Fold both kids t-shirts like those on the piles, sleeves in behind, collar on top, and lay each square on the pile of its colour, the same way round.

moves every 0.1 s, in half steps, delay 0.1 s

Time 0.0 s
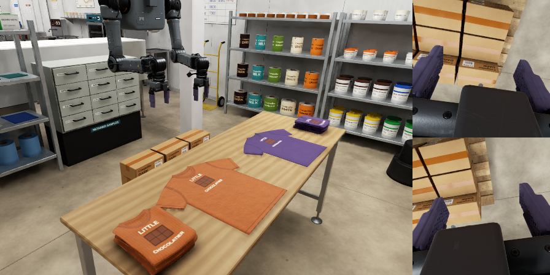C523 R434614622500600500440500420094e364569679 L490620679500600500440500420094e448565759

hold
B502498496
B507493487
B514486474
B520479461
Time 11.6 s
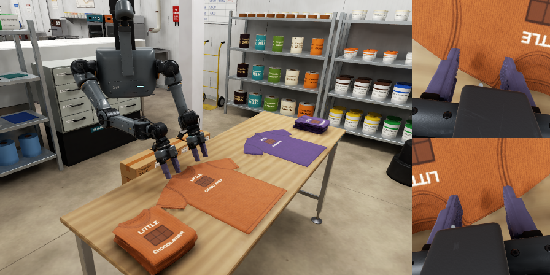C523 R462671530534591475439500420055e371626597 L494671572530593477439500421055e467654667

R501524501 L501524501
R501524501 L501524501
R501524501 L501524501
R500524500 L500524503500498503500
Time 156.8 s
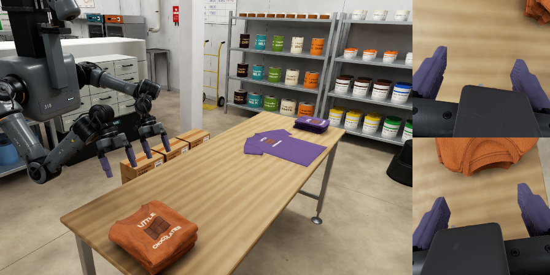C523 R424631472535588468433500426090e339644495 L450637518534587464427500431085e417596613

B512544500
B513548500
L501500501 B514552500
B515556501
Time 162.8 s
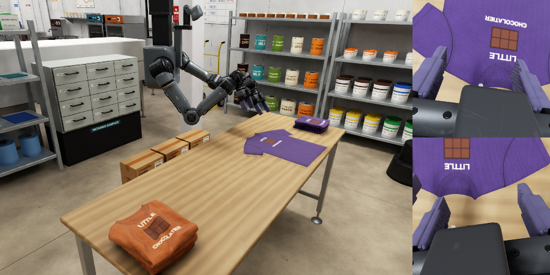C523 R565631660541588478453500412090e476644662 L597646688549574453434496425085e514615777

L509566508509496503500e474530475
L502560510509498503500e477526481
L500550508506500503500e481518485
L497534506504500504500e489510489
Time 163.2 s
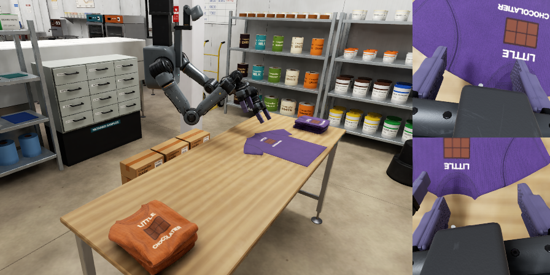C523 R565631660541588478453500412090e477644662 L599660689548577458435499424085e508622771

L497516503e494506494
hold
L501500501
hold
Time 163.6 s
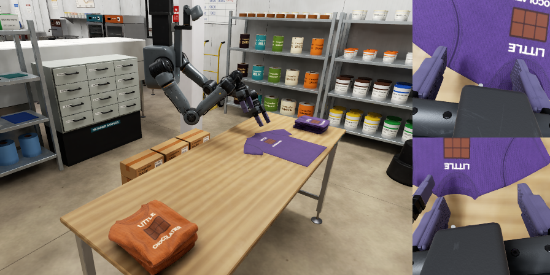C523 R565631660541588478453500412090e477644662 L599665690547579460435500424085e506623770

hold
R503518497500502500495 L501504499500500500496
R504536496500506500490 L501508499500500500491
R506546494500508500500 L499512499
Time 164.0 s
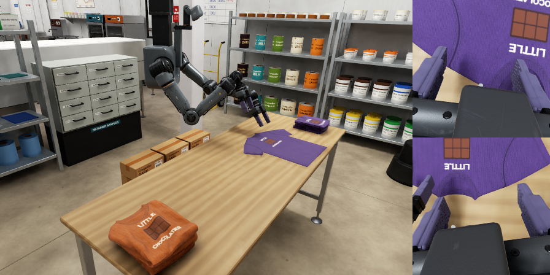C523 R565633660541588477452500412090e476644662 L599665690547579460435500424085e506623770

R506550494500506500486 L499514499501500499488
R507556493500506500500 L501516499
R510558493501508499495 L501518499500500500495
R510562493500506500500 L501516499
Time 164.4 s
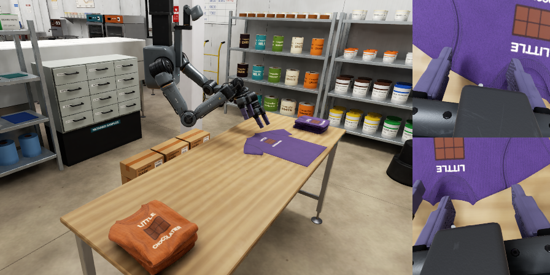C523 R566644659539588475447500415076e471646658 L599668690547579461435501424072e506623769

R508562494500506500495 L500516500500498500496
R507564493501506499500 L500518500
R508564491500506500495 L501518499500500500495
R508560491500506500500 L501516499
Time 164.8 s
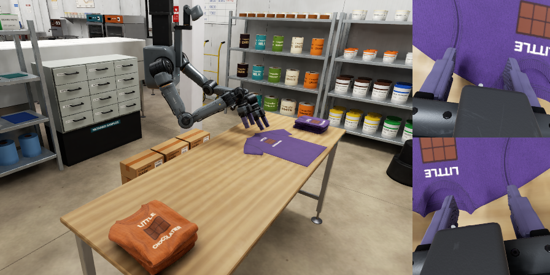C523 R568658657538588473443500418066e467648654 L600672690547579461436500423063e506623769

R510556493499506499495 L501516499500500500496
R506554494500508500500 L501516499
R504550493501508499495 L501514499500500500496
R507542496501506499500 L501510499
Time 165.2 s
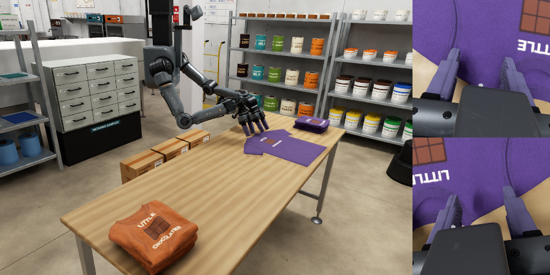C523 R570671655537588471438499421056e465648651 L600676689547579461436500423054e506623768

R506534497500506500500 L500508500
R504518499 L500506500
hold
R499500499 L500500500
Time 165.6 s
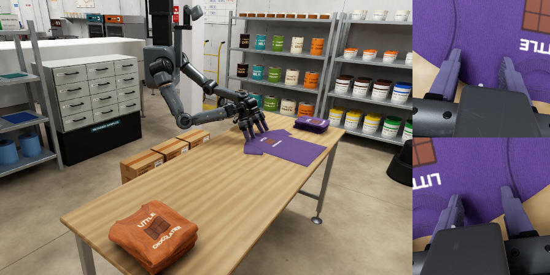C523 R571679655536588470435500424051e465647649 L600678689547579461436500423050e506622767

hold
hold
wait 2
R499500499
hold
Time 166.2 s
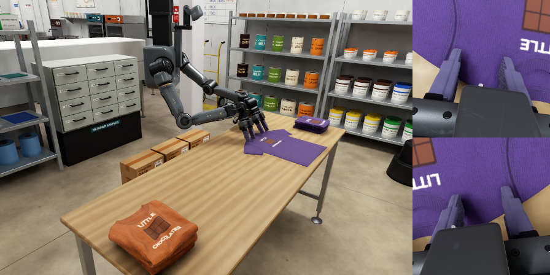C523 R571679654536588470435500424051e465647649 L600678689547579461436500423050e506622767

hold
hold
R500504500 L500504500
R500508500 L500508500
R499510501 L500508500
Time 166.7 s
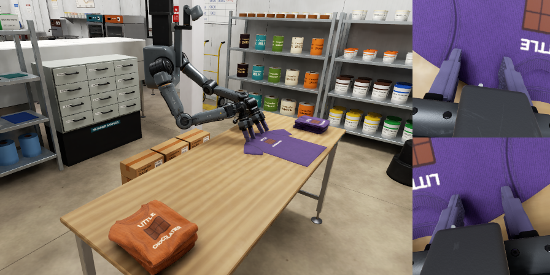C523 R571679654536588470435500424051e465647649 L600678689547579461436500423050e506622767

R499508501 L500508500
R500504500
R500504500
hold
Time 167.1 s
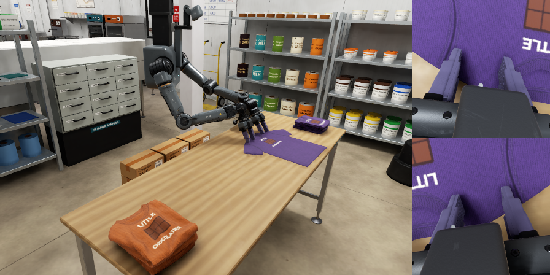C523 R571680654536588470435500424051e465648649 L600680689547579461436500423050e506622767

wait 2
R493504504 L493502504
R486504509 L485502510
R479504513 L479504513
R478504515500498500500 L476504513
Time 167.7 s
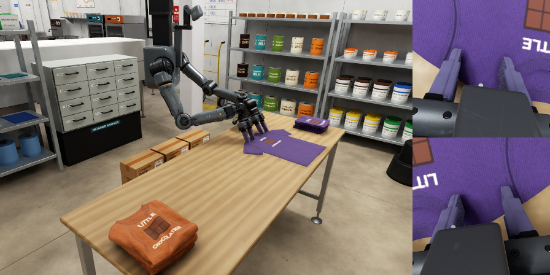C523 R570680655536588470435500424051e464648649 L599680690548579461436500423050e505625769

R476504513 L476504513501498501500
R475504515 L475504515
R473504516 L473504516
R473504516 L473504519
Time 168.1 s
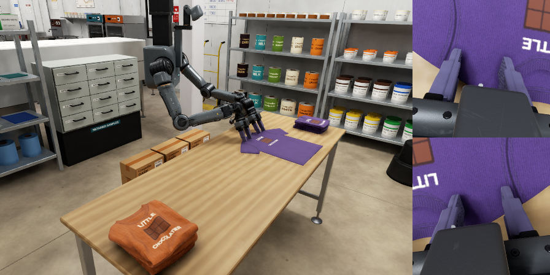C523 R565680658537588470436500423051e460649648 L594680693548579461436500423050e501631773

R472504517501498501500 L472504517
R471504516 L471504519501498501500
R469504517 L469504517
R469504517 L471504519
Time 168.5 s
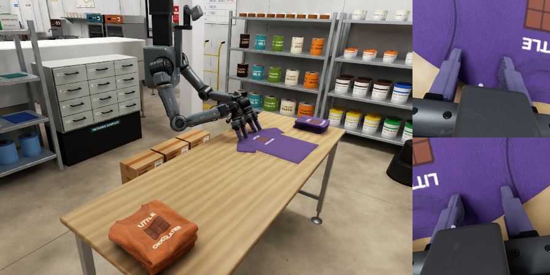C523 R560680661537588470437501423051e456651647 L588680696548579462437500422050e497637778

R469504520 L469504520
R469504520499498501500 L468504519
R468504519 L468504519501500501500
R468504519 L468504519501498501500
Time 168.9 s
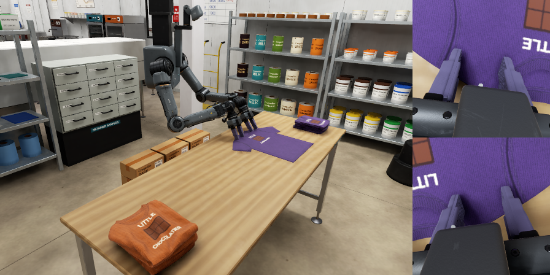C523 R554680665537588470437500422051e453651645 L582680700548579462437500422050e492642783

R468504519 L469504520
R468504519 L468504522
R468504519501498501500 L468504519501500501500
R468504519 L468504519
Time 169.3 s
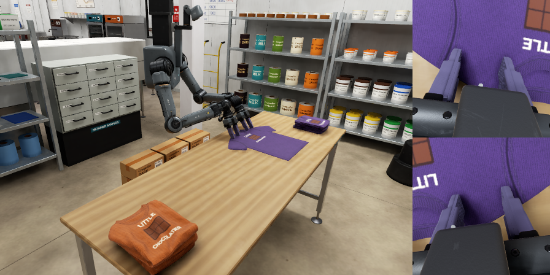C523 R547680669537588470437500422051e449651643 L575680705548579463438500422050e487646788

R469504517 L471504519
R471504516 L471504519501498501500
R472504517 L471504519
R472504517 L472504517
